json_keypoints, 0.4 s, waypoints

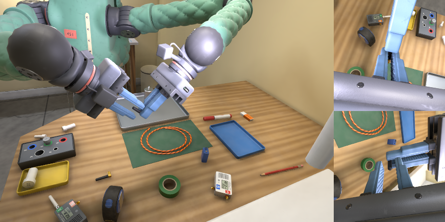R 806 375 236, -32 64 -69, -31 62 72, 22. L 794 398 223, 31 -63 -71, -90 -44 0, 7. Camera 1176 433 486, -83 4 -56, 1 100 7
{"right": {"points": [844.6, 298.1, 319.0, 812.6, 362.2, 220.3, 799.5, 388.5, 250.8]}, "left": {"points": [757.1, 473.7, 307.9, 782.1, 391.5, 223.0, 806.6, 403.6, 222.9]}}

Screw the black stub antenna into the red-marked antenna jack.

{"right": {"points": [843.5, 300.0, 317.8, 809.1, 369.0, 224.9, 800.9, 385.4, 243.8]}, "left": {"points": [757.2, 473.5, 307.9, 782.5, 391.5, 222.9, 806.4, 403.3, 222.9]}}
